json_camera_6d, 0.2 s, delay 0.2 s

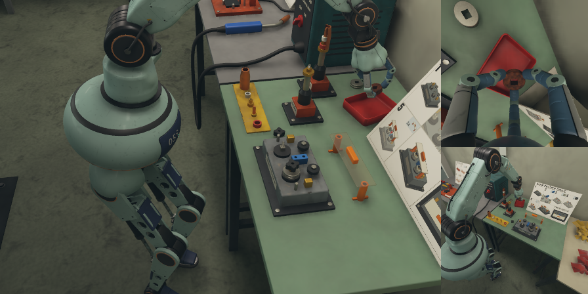R 441 -171 1269, 38 67 64, 52 42 -74, 34, tips 0 -25 146, 21 12 146, -23 13 146. Base. Camera 828, 0 -73 -68
{"arm": {"position": [0.441, -0.171, 1.269], "rotation": [0.769, -0.612, 0.186, 0.517, 0.425, -0.743], "gripper": 0.034, "thumb": [0.000, -0.025, 0.146], "index": [0.021, 0.012, 0.146], "middle": [-0.023, 0.013, 0.146]}, "base": [0.000, 0.000, 0.000]}

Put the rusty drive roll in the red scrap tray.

{"arm": {"position": [0.450, -0.145, 1.295], "rotation": [0.764, -0.616, 0.191, 0.525, 0.422, -0.739], "gripper": 0.019, "thumb": [0.000, -0.015, 0.141], "index": [0.006, 0.003, 0.139], "middle": [-0.008, 0.006, 0.140]}, "base": [0.000, 0.000, 0.000]}
